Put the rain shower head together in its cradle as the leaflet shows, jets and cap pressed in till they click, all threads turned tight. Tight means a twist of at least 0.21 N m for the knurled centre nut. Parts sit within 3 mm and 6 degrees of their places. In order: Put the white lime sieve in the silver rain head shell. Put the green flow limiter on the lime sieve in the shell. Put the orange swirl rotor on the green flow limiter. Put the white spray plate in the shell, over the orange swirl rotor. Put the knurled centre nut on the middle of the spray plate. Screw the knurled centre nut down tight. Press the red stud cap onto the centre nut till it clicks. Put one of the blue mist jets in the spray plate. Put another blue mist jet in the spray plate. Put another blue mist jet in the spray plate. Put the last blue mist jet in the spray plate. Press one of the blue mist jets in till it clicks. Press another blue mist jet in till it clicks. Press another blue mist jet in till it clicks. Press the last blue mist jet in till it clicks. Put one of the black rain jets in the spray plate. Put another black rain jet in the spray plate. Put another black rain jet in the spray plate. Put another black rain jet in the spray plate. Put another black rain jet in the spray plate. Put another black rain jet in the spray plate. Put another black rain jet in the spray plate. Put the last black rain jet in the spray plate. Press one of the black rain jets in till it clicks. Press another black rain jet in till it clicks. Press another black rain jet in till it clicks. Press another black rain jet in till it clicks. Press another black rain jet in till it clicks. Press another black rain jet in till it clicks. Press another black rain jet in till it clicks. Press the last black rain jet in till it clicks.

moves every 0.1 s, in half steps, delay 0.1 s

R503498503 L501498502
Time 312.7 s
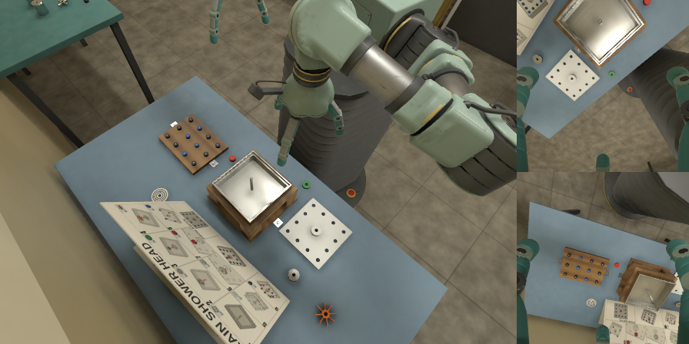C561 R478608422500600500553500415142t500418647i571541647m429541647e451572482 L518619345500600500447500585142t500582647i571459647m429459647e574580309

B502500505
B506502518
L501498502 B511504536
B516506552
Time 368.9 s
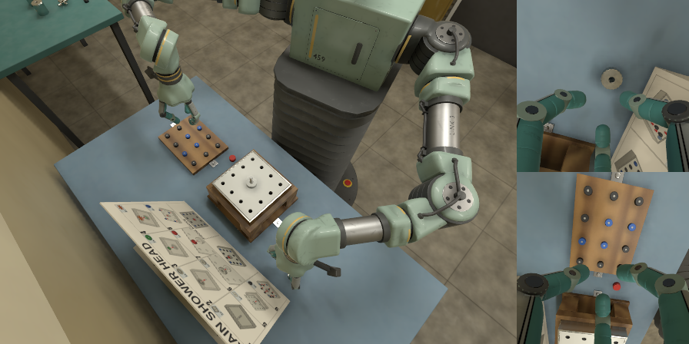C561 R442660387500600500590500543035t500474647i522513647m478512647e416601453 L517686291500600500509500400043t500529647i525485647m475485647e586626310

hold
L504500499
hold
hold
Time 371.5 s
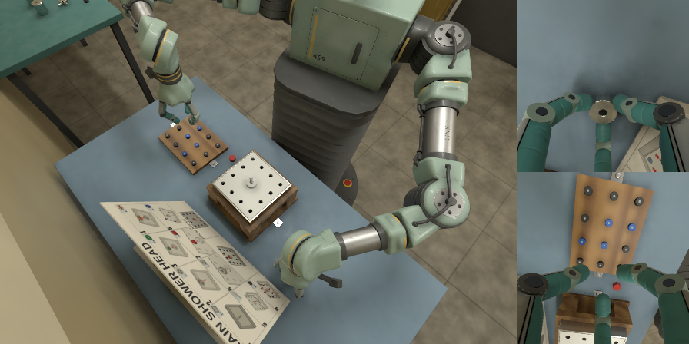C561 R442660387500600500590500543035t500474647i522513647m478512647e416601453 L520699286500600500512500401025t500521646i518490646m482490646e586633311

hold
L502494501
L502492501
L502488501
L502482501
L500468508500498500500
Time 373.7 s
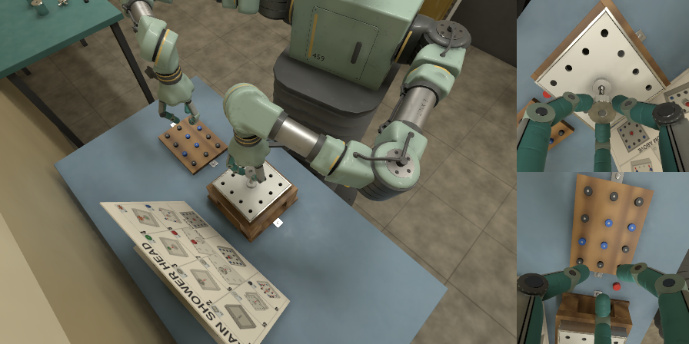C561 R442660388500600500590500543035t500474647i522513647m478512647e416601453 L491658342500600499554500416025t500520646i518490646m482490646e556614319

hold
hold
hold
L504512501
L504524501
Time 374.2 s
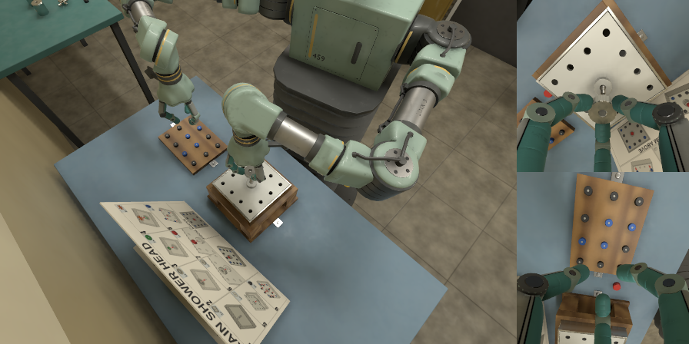C561 R442661387500600500590500543035t500474647i522513647m478512647e416601453 L491658343500600500555500416025t500520646i518490646m482490646e555614320

L504534499
L504530499500494502500
L504520499500470500500
L504512501500442500500e499518502
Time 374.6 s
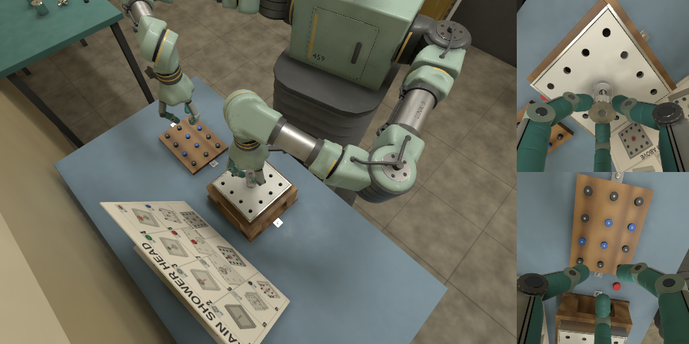C561 R442661387500600500590500543035t500474647i522513647m478512647e416601453 L491663343500600500555500417025t500520646i518490646m482490646e556618320

L503506503500422500500e497510503
L503504503498414500500e500502500
L503504503500412500500
L504502501500416500500i474513484
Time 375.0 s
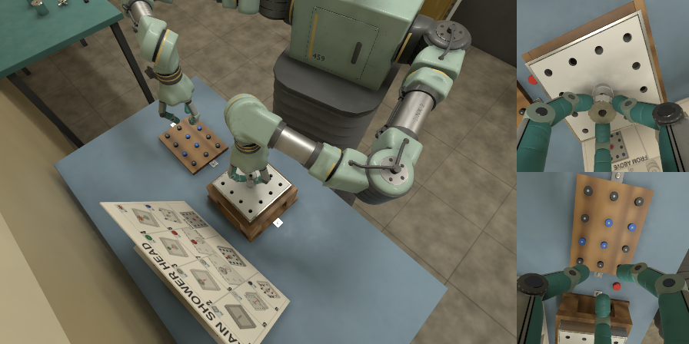C561 R442660387500600500590500543035t500474647i522513647m478512647e416601453 L491665343500600500582500443025t500520646i518490646m482490646e556620320

L504500501500438502500
hold
hold
hold
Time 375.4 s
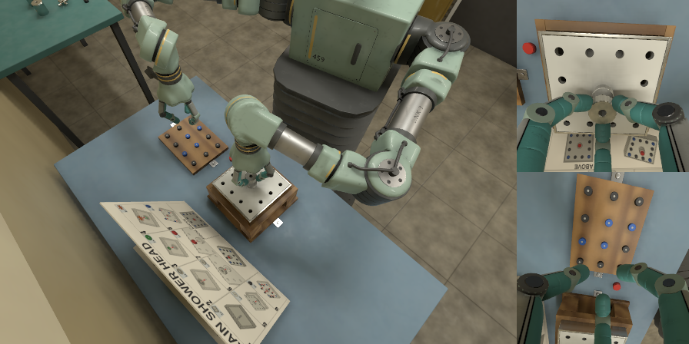C561 R442660387500600500590500543035t500474647i522513647m478512647e416602453 L491666343500600500598500479025t500520646i518490646m482490646e556622320

hold
L502506501
L502516501
L502522501
L502522501500508500500
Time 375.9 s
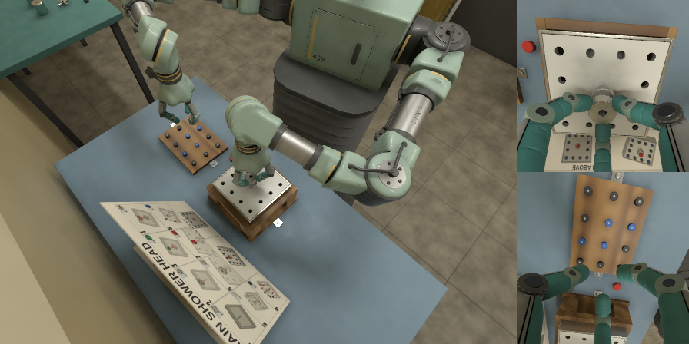C561 R442660387500600500590500543035t500474647i522513647m478512647e416602453 L491667343499600500598500480025t500520646i518490646m482490646e556623320

L502514501500546500500
L502506501500590500500
L502502501500626500500
L502502501500640500500
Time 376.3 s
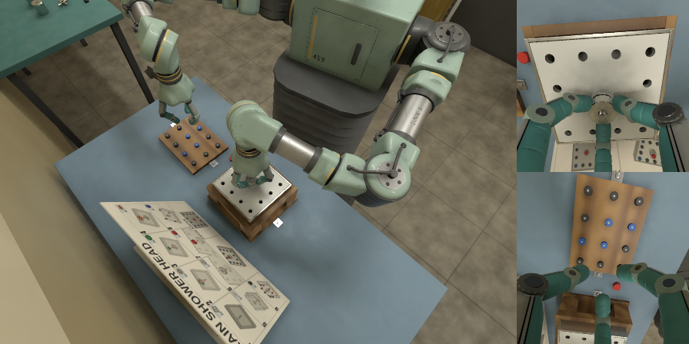C561 R442660387500600500590500543035t500474647i522513647m478512647e416602453 L491670343499600500592500460024t500520646i517489646m482490646e556623320

L502502501500644500500
L502502501500644500500
L500502502500646500500
L500502502500646500500
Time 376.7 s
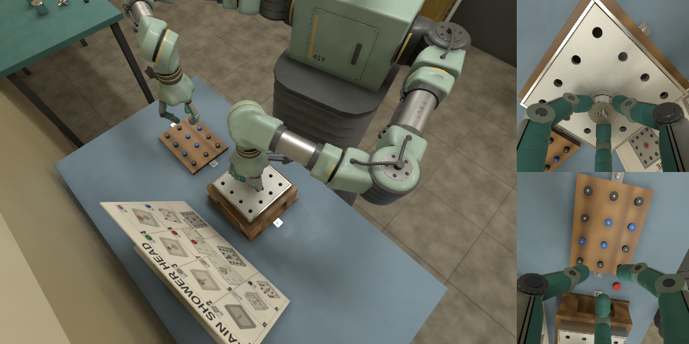C561 R442660387500600500590500543035t500474647i522513647m478512647e416602453 L491670343500600500544500410024t500520646i517489646m482490646e557616319

L501502504500646500500
L501502504500644500500e495472503
L501502504500644500500
L503502503500644500500i475514484m528513483
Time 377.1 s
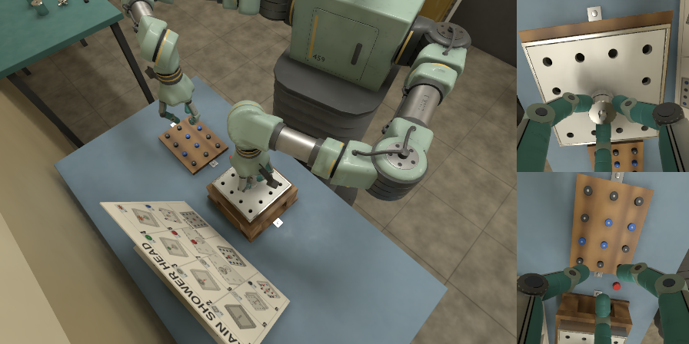C561 R442660387500600500590500543035t500474647i522513647m478512647e416602453 L491670343500600500453500412024t500520646i518489646m482490646e557609319

L503502503500646500500
L503502503500646500500
L503502503500646500500
L503502503500646500500
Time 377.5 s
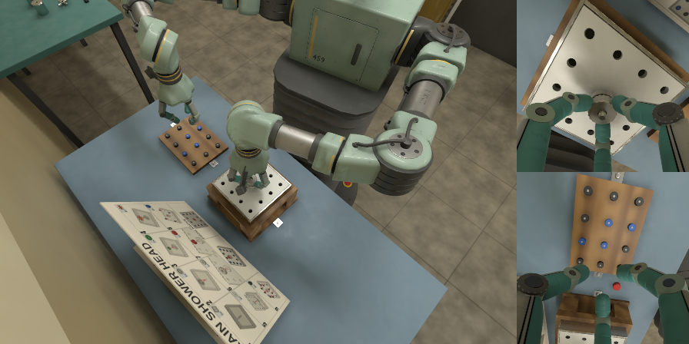C561 R442660387500600500590500543035t500474647i522513647m478512647e416602453 L491670343500600500403500476024t500520646i518489646m483490646e557604319

L503502503500646500500
L503502503500644500500
L503502503500644500500e497488503
L503502503500644500500
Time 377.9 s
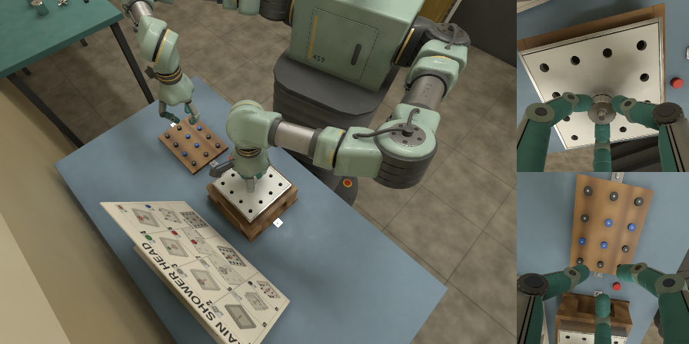C561 R442660388500600500590500543035t500474647i522513647m478512647e416602453 L491670343500600500417500556024t500519646i518489646m483489646e556599320

L503502503500646500500
L502502501500646500500
L502502501500646500500
L502502501500646500500
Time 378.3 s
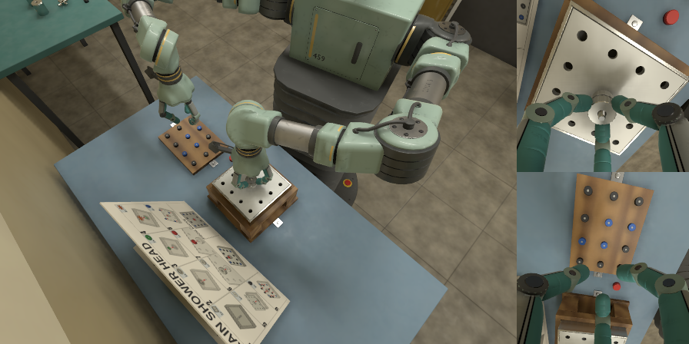C561 R442660387500600500590500543035t500474647i522513647m478512647e416601453 L491670343500600500485500599024t500519646i518489646m482489646e556596321

L502502501500646500500
L502502501500638500500
L502502501500598500500
L502502501500554500500
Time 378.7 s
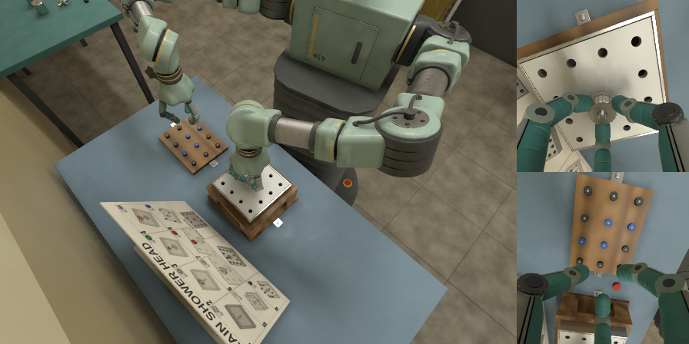C561 R442660388500600500590500543035t500474647i522513647m478512647e416601453 L491670343500600500563500578024t500519646i518489646m482490646e556593322

hold
hold
hold
Lt499481490m528512483
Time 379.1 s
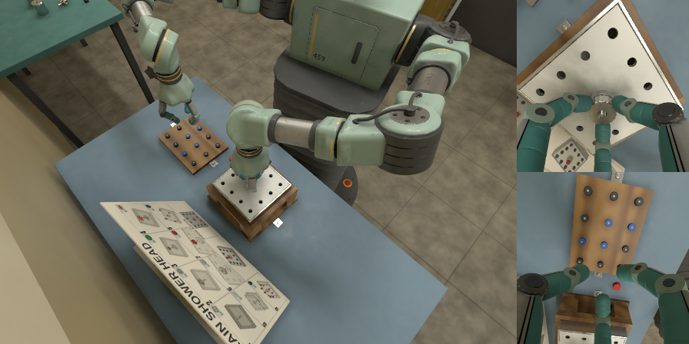C561 R442660388500600500590500543035t500474647i522513647m478512647e416601453 L491670343500600500579500561024t500519646i518489646m482490646e555592322

Lt500490496i486508493m515507493
Lt500500501i499500500m501500500
Lt500502500i501499500m499500500
Lt500503500i502499500m498499500
Lt500503499i503498500m498499500
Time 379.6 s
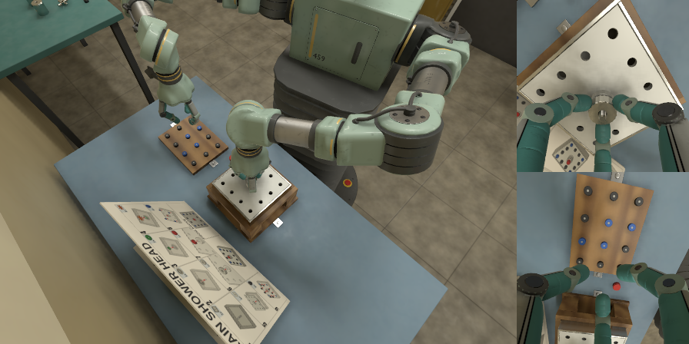C561 R442660388500600500590500543035t500474647i522513647m478512647e416601453 L491670343500600500580500561028t500521647i519488646m480489647e555592322

Lt500505500i505498500m496497500
Li504498500
Lt500503500
Lt500502500
